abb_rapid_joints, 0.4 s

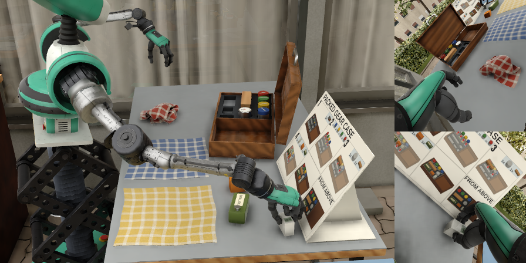R joints 42 62 -5 40 79 -55 -41, 516 -712 862, 14 -2 -99, 98 -14 14, 23, tips 15 27 124, 24 64 125, 7 65 125, -9 40 61, -20 39 55. L joints 82 90 -67 115 111 -64 -29, 439 313 1000, -1 0 -100, -63 77 0, 70, tips 15 -4 124, 24 -89 126, 7 -89 125, -10 -40 66, -22 -39 59. Torso joints 233. Base. Camera -50 -1663 1702, 28 84 -46, 94 -33 -3
T_ROB_R: MoveAbsJ [41.6,62.4,-5.0,40.5,79.3,-54.7,-41.0], vmax, fine, tool0;
T_ROB_R: g_MoveTo 23.0;
T_ROB_R: Set_thumb [15.2,26.6,124.4];
T_ROB_R: Set_index [23.8,64.5,125.1];
T_ROB_R: Set_middle [6.5,64.6,125.1];
T_ROB_R: Set_ring [-9.4,40.1,60.6];
T_ROB_R: Set_little [-20.4,39.2,54.7];
T_ROB_L: MoveAbsJ [82.3,90.4,-67.0,114.8,110.8,-63.8,-29.1], vmax, fine, tool0;
T_ROB_L: g_MoveTo 69.7;
T_ROB_L: Set_thumb [15.1,-4.3,124.3];
T_ROB_L: Set_index [24.1,-89.3,125.6];
T_ROB_L: Set_middle [6.8,-88.7,125.2];
T_ROB_L: Set_ring [-10.1,-40.2,65.8];
T_ROB_L: Set_little [-21.7,-39.3,59.4];
Set_torso [233.0];
Set_base [0.0,0.0,0.0];

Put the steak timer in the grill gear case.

T_ROB_R: MoveAbsJ [40.2,64.5,-4.3,44.0,79.3,-56.4,-37.9], vmax, fine, tool0;
T_ROB_R: g_MoveTo 8.3;
T_ROB_R: Set_thumb [16.4,44.9,118.9];
T_ROB_R: Set_index [22.5,55.0,122.4];
T_ROB_R: Set_middle [6.0,55.9,121.5];
T_ROB_R: Set_ring [-10.0,40.6,58.0];
T_ROB_R: Set_little [-20.7,39.7,52.4];
T_ROB_L: MoveAbsJ [82.3,90.5,-67.0,114.8,110.8,-63.8,-29.1], vmax, fine, tool0;
T_ROB_L: g_MoveTo 70.1;
T_ROB_L: Set_thumb [15.1,-3.9,124.3];
T_ROB_L: Set_index [24.1,-89.5,125.6];
T_ROB_L: Set_middle [6.8,-88.5,125.3];
T_ROB_L: Set_little [-21.5,-39.3,59.4];
